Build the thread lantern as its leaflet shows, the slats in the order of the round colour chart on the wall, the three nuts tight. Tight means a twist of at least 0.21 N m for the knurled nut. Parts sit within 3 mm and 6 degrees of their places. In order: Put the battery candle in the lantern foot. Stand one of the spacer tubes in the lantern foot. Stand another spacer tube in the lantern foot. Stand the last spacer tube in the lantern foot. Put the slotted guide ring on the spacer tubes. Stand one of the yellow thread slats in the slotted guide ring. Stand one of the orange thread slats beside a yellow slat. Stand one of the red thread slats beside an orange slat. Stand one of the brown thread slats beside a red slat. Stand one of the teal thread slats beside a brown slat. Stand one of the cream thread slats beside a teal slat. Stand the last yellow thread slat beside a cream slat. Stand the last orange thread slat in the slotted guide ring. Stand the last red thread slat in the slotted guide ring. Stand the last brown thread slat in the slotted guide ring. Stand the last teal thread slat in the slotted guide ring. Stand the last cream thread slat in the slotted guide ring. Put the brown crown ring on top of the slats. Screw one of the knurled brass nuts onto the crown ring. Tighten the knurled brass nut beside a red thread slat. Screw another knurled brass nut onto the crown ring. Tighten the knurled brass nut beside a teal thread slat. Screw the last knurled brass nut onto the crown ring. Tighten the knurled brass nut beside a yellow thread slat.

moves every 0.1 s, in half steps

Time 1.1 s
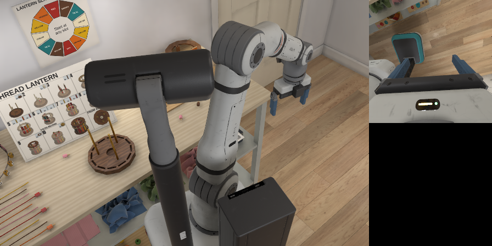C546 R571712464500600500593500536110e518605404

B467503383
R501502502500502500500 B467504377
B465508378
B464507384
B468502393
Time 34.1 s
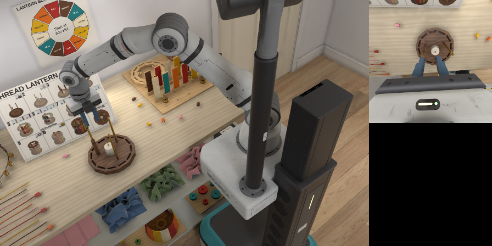C546 R391722476499600500581501559031e476630465

R575476588
R575488589
R575496589
R577498588
R577498588
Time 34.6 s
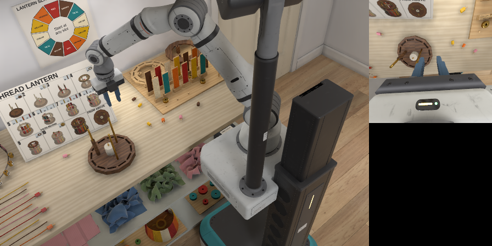C546 R410720499499600500581501559031e489621474

R578498590
R576500591
R576500591499500498500
R575498589
R576498591
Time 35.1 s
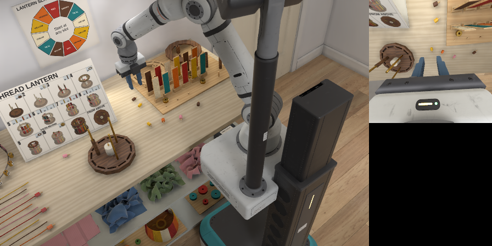C546 R429720521499600499581501559031e499616482

R578500590
R578500590
R577500588
R575498589
R575500589
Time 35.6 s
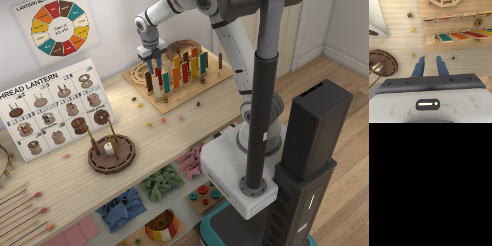C546 R448719544499600499581501559031e508615490

R576500591
R576500591
R576500591
R575500589
R575502589
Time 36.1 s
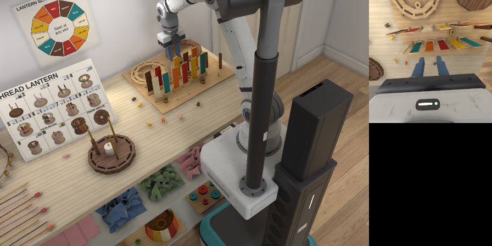C546 R467720567499600500581501559031e514616500

R575504589502498499500
R578508590
R575510589
R575514589
R575518588
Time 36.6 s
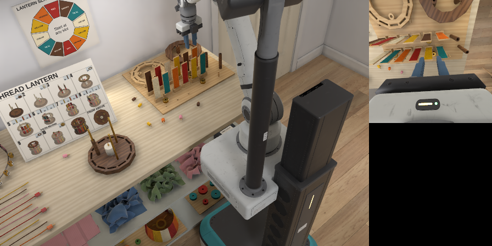C546 R486722590499600500580501559031e520622512

R575528588
R573540584
R560558573
R543576552
R525578530
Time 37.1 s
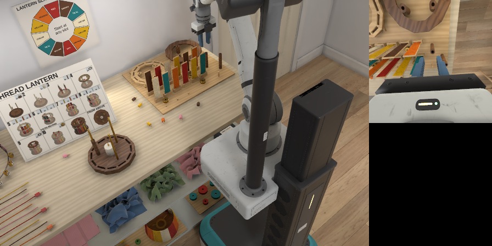C546 R501736607500600500580500560031e524633527

R510562511
R503536501
R499516498
hold
hold
hold
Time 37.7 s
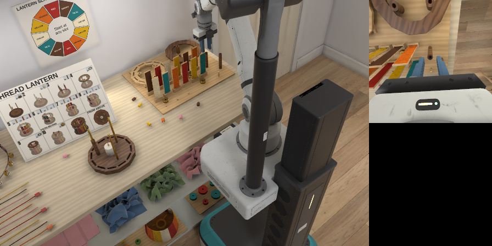C546 R501743608500600501580500559031e524637531

R499514498
R499530498
R499540498
R500536500
R500522500
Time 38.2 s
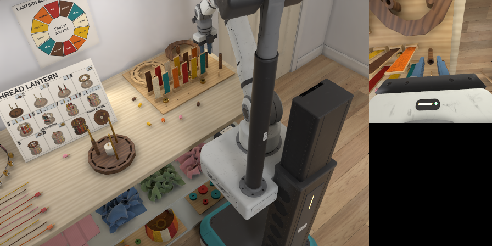C546 R501750608500600501580500559031e523639533

hold
hold
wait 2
R500500500500500500470
hold
hold
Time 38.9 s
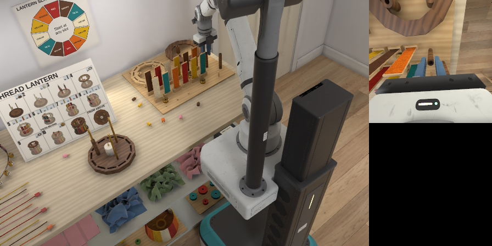C546 R501750608500600501580500559017e523640533

hold
hold
hold
R502496499
R502482499
R500462500
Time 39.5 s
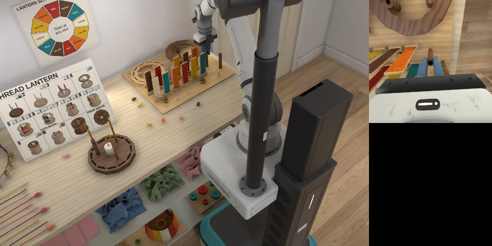C546 R501748608500600501580500559015e523639533

R500432500
R499404498
R496388493
R488386481
R474396464
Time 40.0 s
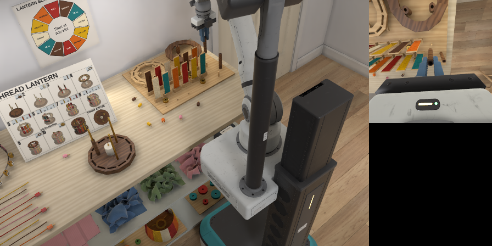C546 R500724605500600501580500559015e525630525

R463408445
R452424426
R445438416
R441452409
R439462408
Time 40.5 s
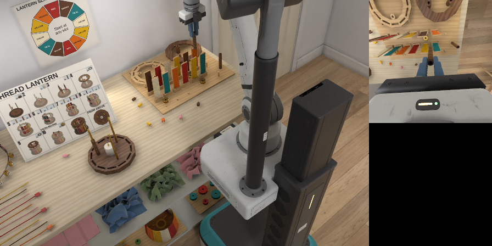C546 R487708586500600501580500559015e523618508

R437470404498498501500
R436474402
R436480402
R436484402
R436488402
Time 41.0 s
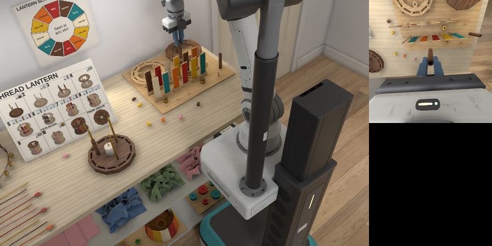C546 R471702561500600501580500560015e522611492

R435490401500498500500
R435492401
R435494401
R433496402
R433498402
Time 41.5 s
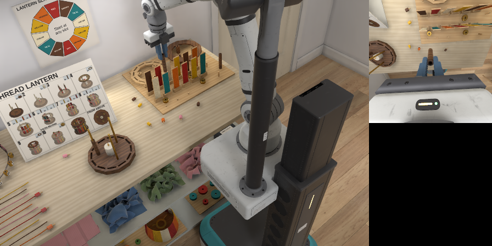C546 R455701536500600501579499561015e520608480

R433500402
R436500402498498501500
R436500402
R433500402
R433500402
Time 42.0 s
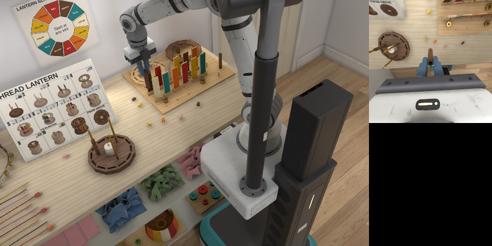C546 R439701512500600501579500561015e516607473

R433500402
R435500401
R435500401
R435500401
R433500402498498501500
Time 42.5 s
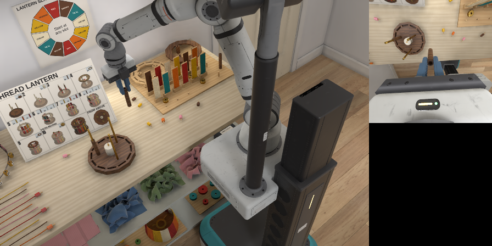C546 R423701487500600500579500561015e508609467

R433502402
R433504402
R437512404
R444520414
R461528442
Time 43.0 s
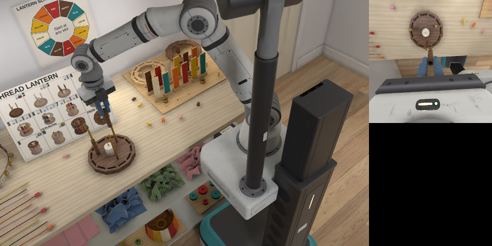C546 R407704463500600500578500562015e496615461

R480528470
R494520492
R499508498
hold
hold
R500506500
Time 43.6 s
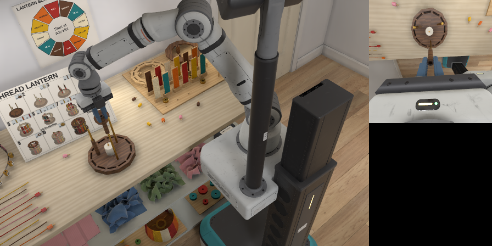C546 R406707461500600500578500562015e493616459

R503514501
R503522501
R502526499
R500544500
R500564500
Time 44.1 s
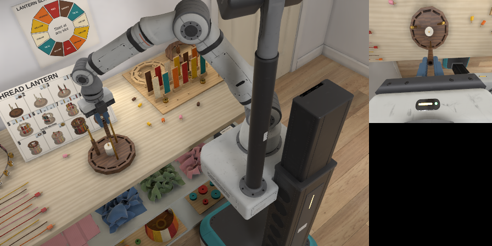C546 R406715461500600500578500562015e491618459

R500582500
R500592500
R502598499
R502596499
R502586499
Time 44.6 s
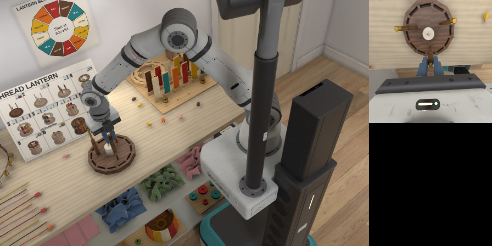C546 R406738461500600500578500562015e482624460

R502572499
R499552498
R499532498
R502514499
hold
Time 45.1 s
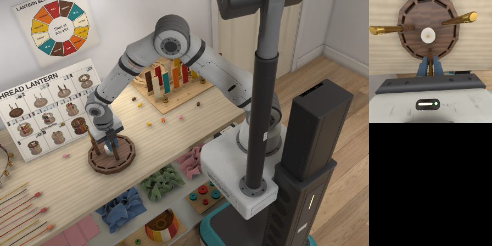C546 R406747461499600500579501562015e476629460

hold
hold
R502504499500500500516
hold
hold
hold
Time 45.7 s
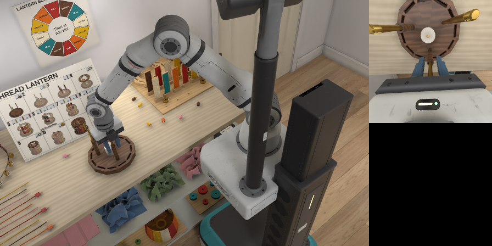C546 R406748461499600500579501562031e476629460

hold
hold
R498490501
R498474501
R500448500
R500418500
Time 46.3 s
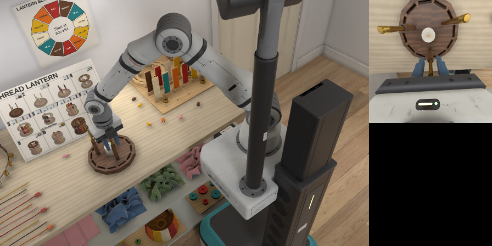C546 R406743461499600500578501562031e479627460

R501404502
R506408508
R520426526
R543444552
R562462576
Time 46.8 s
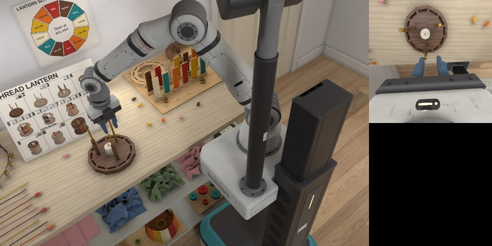C546 R410723466499600500578501562031e491618462

R570476588
R571488589
R574494590501498497500
R574496590
R575498592
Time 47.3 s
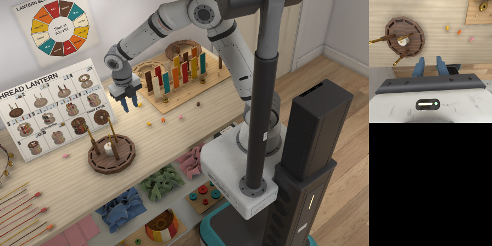C546 R428719489500600499578501563031e504611469

R574500590500498500500
R574500590
R572500591
R572500591
R572500591
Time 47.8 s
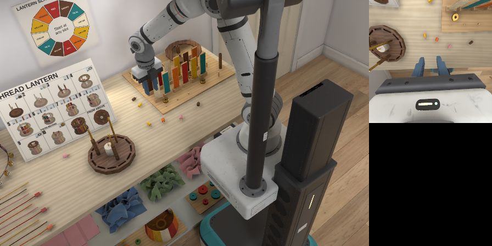C546 R446720512499600499577501563031e513609475

R574500590
R575500592502498499500
R573500593
R573498593
R572500591
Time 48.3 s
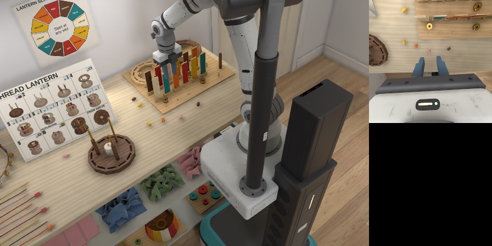C546 R464720534499600499577501564031e520608482

R572500591
R572500591502498499500
R573502593
R573502593
R573506593
